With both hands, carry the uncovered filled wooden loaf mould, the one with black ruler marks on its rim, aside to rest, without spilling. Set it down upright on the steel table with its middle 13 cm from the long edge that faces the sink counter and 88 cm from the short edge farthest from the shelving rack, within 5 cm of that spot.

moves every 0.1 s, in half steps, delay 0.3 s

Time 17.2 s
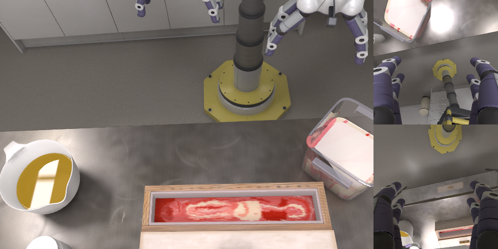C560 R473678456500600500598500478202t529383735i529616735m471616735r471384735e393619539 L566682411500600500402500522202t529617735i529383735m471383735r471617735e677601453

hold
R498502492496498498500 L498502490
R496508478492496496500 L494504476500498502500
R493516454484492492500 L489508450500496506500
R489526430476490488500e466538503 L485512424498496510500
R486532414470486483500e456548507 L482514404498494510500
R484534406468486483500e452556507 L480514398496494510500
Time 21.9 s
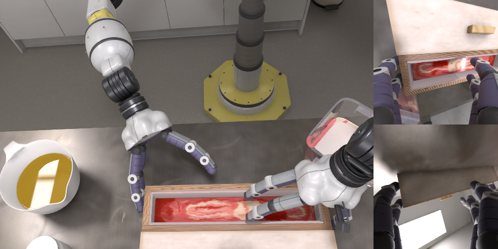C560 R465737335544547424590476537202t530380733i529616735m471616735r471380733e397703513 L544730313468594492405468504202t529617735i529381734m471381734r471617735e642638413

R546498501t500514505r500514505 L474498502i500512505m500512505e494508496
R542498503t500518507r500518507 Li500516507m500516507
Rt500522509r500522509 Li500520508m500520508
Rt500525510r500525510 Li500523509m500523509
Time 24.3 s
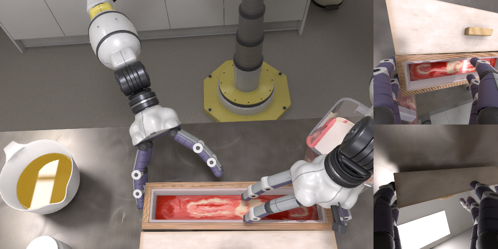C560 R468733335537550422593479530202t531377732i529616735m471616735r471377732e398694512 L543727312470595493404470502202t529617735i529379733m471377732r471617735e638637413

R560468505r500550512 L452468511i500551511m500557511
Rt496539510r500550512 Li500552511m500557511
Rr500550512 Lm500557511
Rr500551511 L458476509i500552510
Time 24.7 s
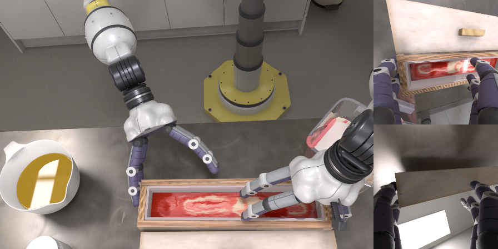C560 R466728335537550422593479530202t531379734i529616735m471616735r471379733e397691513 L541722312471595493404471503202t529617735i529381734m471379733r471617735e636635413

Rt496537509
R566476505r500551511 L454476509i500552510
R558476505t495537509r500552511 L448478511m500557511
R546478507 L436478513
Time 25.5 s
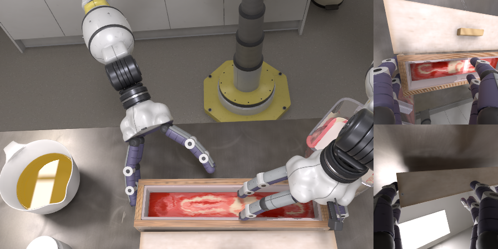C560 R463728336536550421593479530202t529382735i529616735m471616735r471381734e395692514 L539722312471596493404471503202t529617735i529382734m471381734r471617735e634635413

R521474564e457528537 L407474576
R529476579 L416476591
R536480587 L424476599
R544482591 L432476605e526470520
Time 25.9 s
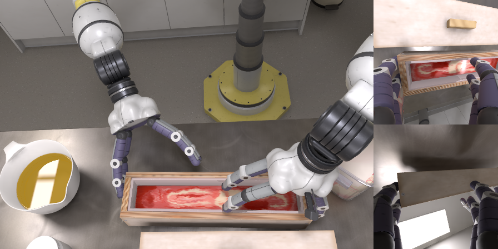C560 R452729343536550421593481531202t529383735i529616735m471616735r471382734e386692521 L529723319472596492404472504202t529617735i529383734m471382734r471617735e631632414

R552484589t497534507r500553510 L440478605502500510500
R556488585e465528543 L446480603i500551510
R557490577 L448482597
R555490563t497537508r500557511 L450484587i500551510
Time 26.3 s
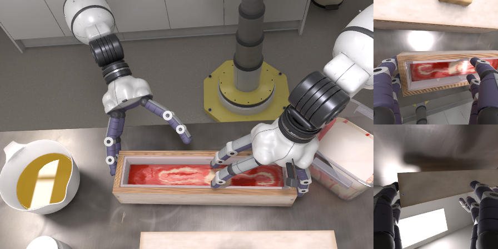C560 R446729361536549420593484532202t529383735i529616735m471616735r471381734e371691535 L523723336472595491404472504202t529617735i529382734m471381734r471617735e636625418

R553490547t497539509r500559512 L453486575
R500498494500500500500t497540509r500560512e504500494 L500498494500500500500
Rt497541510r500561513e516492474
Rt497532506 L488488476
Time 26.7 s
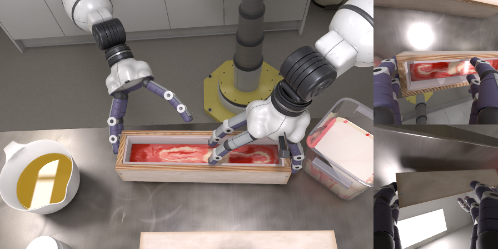C560 R447731379537549421593482532202t529379733i529616735m471616735r471377732e361691548 L522725353472596491404473505202t529617735i529381734m471379733r471617735e642619423

R530496495t498523504r500501501 Li500529504m500539505
R530496505t499525505r500460493 Li500520503m500531504
Rt500526506r500454491 L478486506i500516502m500527503
Rt500525506r500467491 Li500511502m500523503
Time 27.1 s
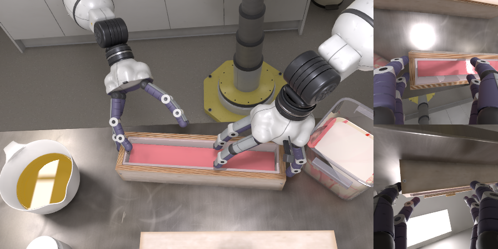C560 R443731376530551420595484526202t527389736i529617735m471617735r471434745e361690548 L525727350475596491403475505185t529617735i529406741m471402741r471617735e641619423

Rt500526506 L482486506i500507501m500520503
R528498499t500526506 L482486504i500504501m500517503
Rt500525506 Li500502500m500515503
Rt500524506 Li500499500m500514503
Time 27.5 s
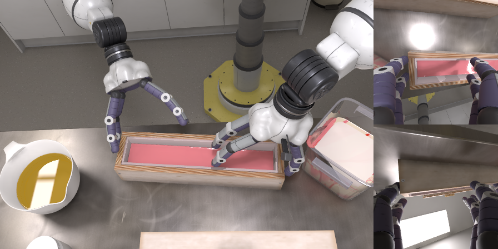C560 R443731377531551420595485527202t528386736i529617735m471617735r471387736e361689548 L524726350474596491403474505188t529617735i529403741m471399740r471617735e641619422

Rt500524507 Li500498499m500512502
Rt499523507 Li500496499m500511502
Rt499523507 Li500495498m500510502
Li500494498m500509502
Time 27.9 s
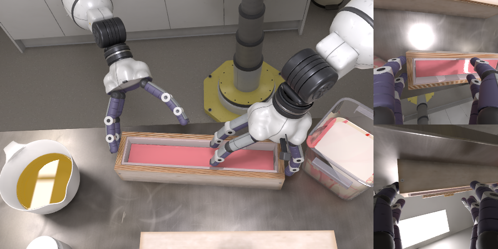C560 R443731377532551420595485528202t529385735i529617735m471617735r471384735e361689548 L523726350473596491404473506194t529617735i529397739m471394738r471617735e641620422

Rt499522506 Li500494498m500509502
Rt499521506 Li500493498m500509503
Li500494498m500509503
Rt500520505 Lm500508503
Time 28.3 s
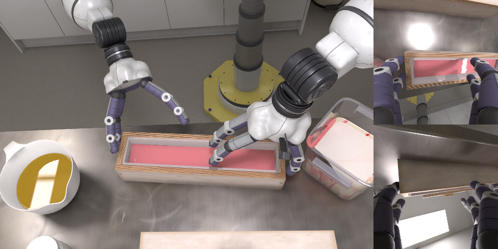C560 R444731377533551420594485529202t529385736i529617735m471617735r471384735e361689548 L522725351473596491404473506201t529617734i529390737m471389736r471617735e641619422

Rt500519505 Lm500508503
Rt500518505 Lm500508503
Lm500508502
Rt500517505 Lm500507502
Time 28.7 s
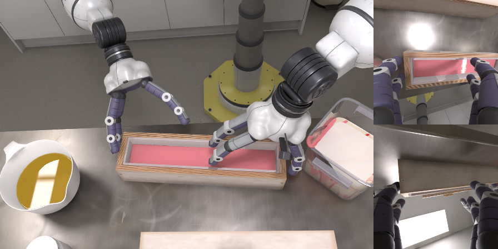C560 R444731377533551420594484529202t529386736i529617735m471617735r471384735e361689548 L522725351473596491404473505202t529617734i529384735m471387736r471617735e641619422

Rt499516505
R510500500498492490500t499516504 L502498500502502504500m500506502
R500502502498492486500t499515504 L506498500502504506500
R492506502498492484500t500515504 L508500500502506506500m500505502
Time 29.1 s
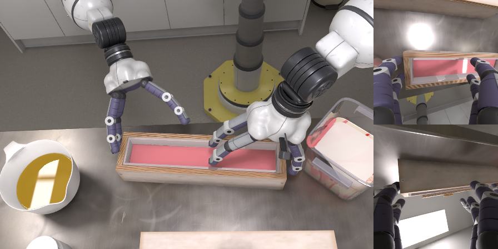C560 R444730377533551420594484529202t530385736i529617735m471617735r471384735e361690548 L522725351473596491404473505202t529617734i529384735m471386735r471617735e641619422

R492510502498494484500t501512504 L506506502502508506500m500503501
R496520500500496486500t501509503 L506514504502506506500m500501500
R500530500500496488500t501506502 L506522506m500499500
R504530500t501503501 L502522508502502502500m500498499
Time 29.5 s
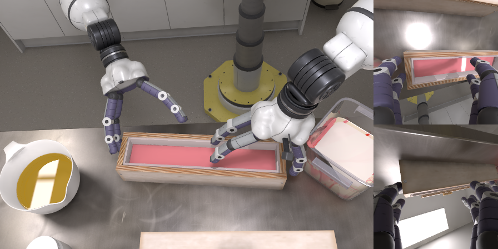C560 R442730377537548421593480531201t528390737i529617735m471617735r471384735e360692550 L523725351469595493405470509202t529617735i529384735m471389737r471617735e644621422

R506528502t501502500 L500518508m500495499
R506518500t501501500 L502512506m500495498
Rt501500500
R504500500t501500500 L500500500
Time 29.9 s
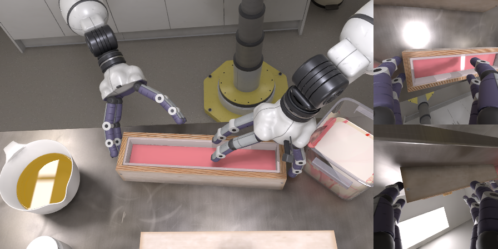C560 R441735377540546421591476532201t529391737i529617735m471617735r471384735e359697551 L524728352467594494406468511202t529617735i529384735m471388736r471617735e648624421

Rt501499500
Rt501499499
Rt501499499
R504500500t500499499 L498500500
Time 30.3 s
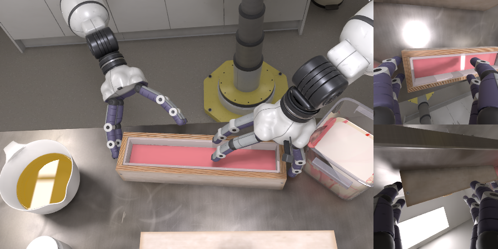C560 R442737378541546421591475533202t530387736i529617735m471617735r471384735e359698552 L524730353467594495406467511202t529617735i529384735m471383734r471617735e648624421

R512500498502504500500t500499500e504486490 L492500500
R520498496502506502500t499499500e506480486 L488502502
R526496496e508486484 L486500502
R532498497 L482498502
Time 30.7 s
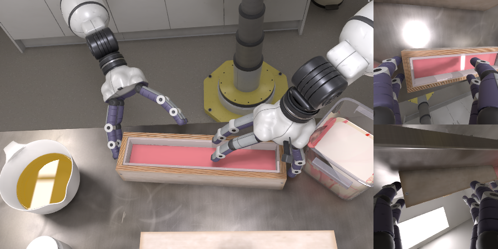C560 R442737378541546421591474533202t530385735i529617735m471617735r471384735e359699552 L524730353467594495406467511202t529617735i529384735m471383734r471617735e648625421

R536498497r500504502 L478498502
R540498499t499508503r500507503 L480498502m500504502
R542498499t499512505r500511505 L480498502i500507503m500508503
R540498499t499516507r500515507 L482498502i500511505m500511505
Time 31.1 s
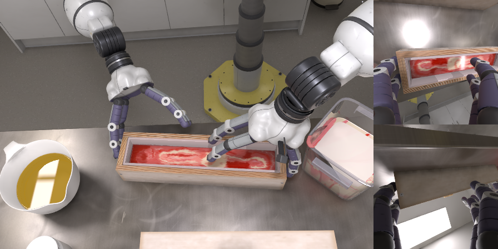C560 R446737377537547420593475529202t530376731i529617735m471617735r471376731e360696549 L520730353467594495406468511202t529617735i529379733m471378732r471617735e645625420

Rt499520508r500520508 L486496502i500514506m500515506
R532496501t499524509r500524509 Li500517507m500518507
Rt499527510r500527510 Li500520508m500521508
Rt499528510r500528510 Li500522508m500523509
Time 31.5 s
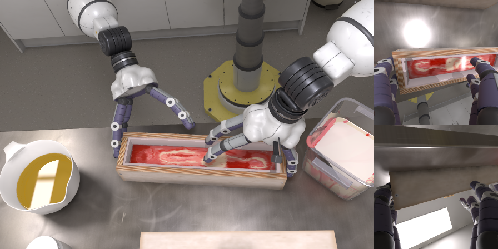C560 R448737376535548419594477527202t530369729i529617735m471617735r471369729e362696547 L519731353469595495405469511202t529617734i529372730m471372730r471617735e641624420

Rt499530511r500529510 Li500523508m500525509
Rt499531511r500530511 Li500525509m500527510
Rt499532510r500531510 Li500526509m500528510
Rt499532510r500531510 Li500528510m500530511
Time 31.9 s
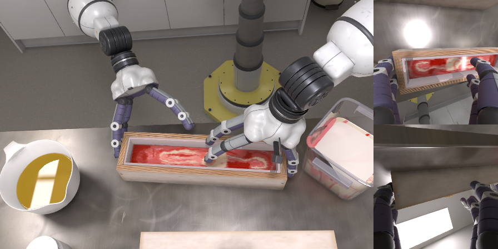C560 R447738376534548419594477526202t530373731i529617735m471617735r471374731e362696547 L519731353469595495405470510202t529617734i529374731m471373730r471617735e641624420

R542496501t499531509r500530509 L480494506i500530510m500532511
R552494501t499531508r500530509 L474494506i500532510m500534511
R558494501t499532508r500530509 L470494505i500533510m500535511
R560494501r500531509 L468492505i500535511m500537511
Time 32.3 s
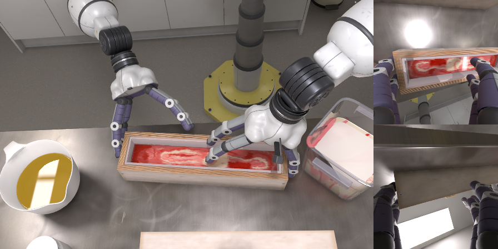C560 R447738376533549419594477525202t530379733i529617735m471617735r471379733e362696547 L520731353470595495405471511202t529617735i529375731m471374731r471617735e641624420

R562492501t499534509r500533509 L468490507i500537511m500539512
R562490503t499535509 L468486507i500539512m500542512
R560484503t499537509r500535510 L470480507i500540512m500544512
R558474503t499538509r500536510 L470470507i500542512m500546513
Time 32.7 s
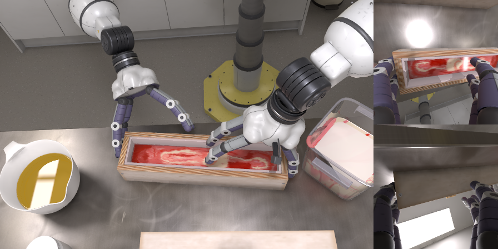C560 R447738376531549419595478523202t530378733i529617735m471617735r471379733e362697547 L520731353472596495405472511202t529617735i529374731m471374731r471617735e640623420

R556464503t499539509r500537510 L470460509i500544512m500547513
R554454507t499540509r500537510 L470450511i500546512m500549513
R550450511t498541510r500538510 L468448517i500547512m500551513
R550452513r500538510 L468452519i500549512m500553513e504488506
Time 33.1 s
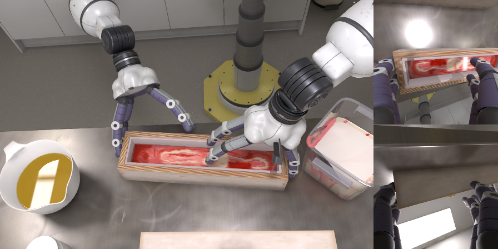C560 R447737376531549419595477522202t530378733i529617735m471617735r471379733e362696547 L520731353471596495405471511202t529617735i529375731m471374731r471617735e641623420

R550460511t497541509 L468462521i500550512m500554513e502492504
Rt497542509r500538510 Li500550512m500555512
Rr500538510 L466476511i500550512m500555512
R556480501t497543509r500538510 Lm500555511
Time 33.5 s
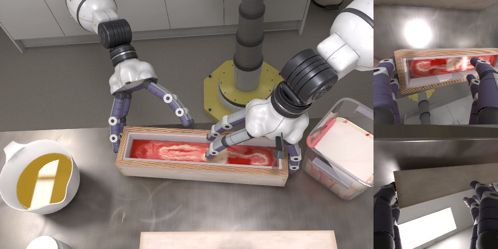C560 R446732377532549419594475521202t531380733i529617735m471617735r471381733e361694548 L520725354470595496405470511202t529617735i529377732m471376732r471617735e642622421

Rr500538510 Li500549511
Rt497543509r500539510 Li500549510m500555511
Li500549510
R560478501 Lm500555511
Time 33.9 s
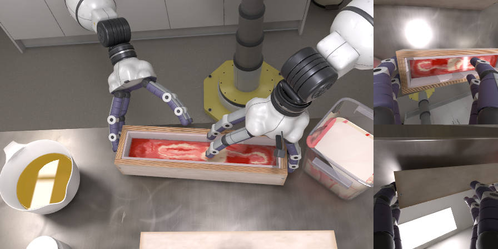C560 R446731378531550419595475521202t530381733i529617735m471617735r471382734e361693549 L520724354471595496405471511202t529617735i529381734m471380733r471617735e643621422

R560478503t496542509 L466480513i500550510m500556511
R558478503r500539510
R556478505t496541509 L466482517498498510500i500550510m500556511
R554480507492476498500 L464486521m500556511
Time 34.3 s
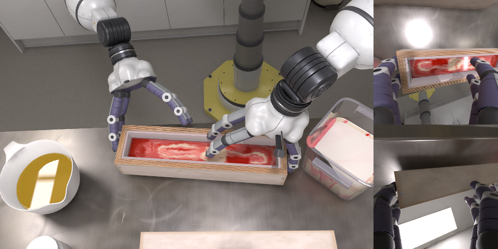C560 R445731378531550419595475521202t530381734i529617735m471617735r471382734e360693549 L521724354471596496405471511202t529617735i529382734m471381733r471617735e642621422

R552482507492472498500 L461488529498494510500
R550482505494470498500t497540509r500539509 L459484533498492510500
R548482505494470496500e504500494 L459482537498490510500
R548480507494470494500r500540510e504508494 L459480537498490510500e506492506
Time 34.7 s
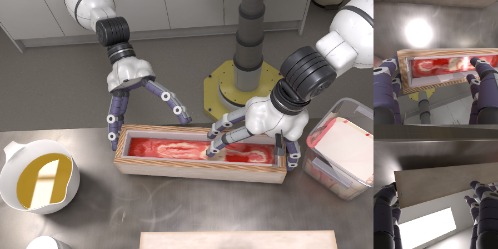C560 R445732379532550419594476522202t530381734i529617735m471617735r471382734e360693550 L521726356471596495405471510202t529617735i529384735m471383734r471617735e643621422

R550480507r500541510e506516492 L459480533498492510500e508502500
R552480507496476492500t497539509e508522490 L460478525498494510500i500547509e506508498
R556486505 L462482517e500508496
R556494505r500542510 L462488513
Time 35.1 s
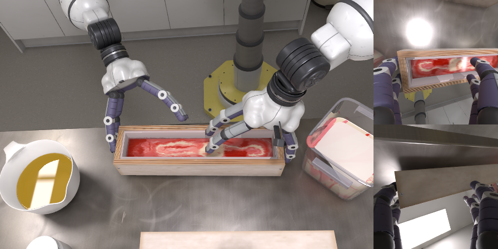C560 R443732380537550422593477529202t530381734i529617735m471617735r471382734e359691551 L520727361471595493404471504202t529617735i529384735m471383734r471617735e644619424

R560500505 L464494509m500555510
R560500503t497538510 L464496507
R558496501t497538509 L466494505
R556496501t497537509r500543510 L468492505i500546509
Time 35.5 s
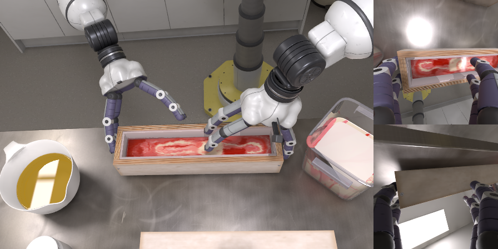C560 R441734381539550423592478532202t530381734i529617735m471617735r471382734e358691553 L519728364471596492404471502202t529617735i529384735m471383735r471617735e645620423

R548496503 L474496506
R538498503 L482502506
R530496501r500543509 L486502504i500542508m500552509
R528496501 L488502504i500538507m500548508
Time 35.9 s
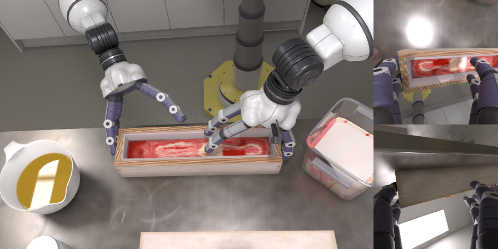C560 R441738381539549422592478533202t529382734i529617735m471617735r471382734e358693553 L519731364472596492404472502202t529617735i529386735m471385735r471617735e645621423

R530496501t497530507 L486500504i500534506m500543507
Rt498527506r500534507 Li500529505m500539506
Rt498524505r500530506 Li500525505m500534506
Rt498521504r500528506 Li500522505m500531506
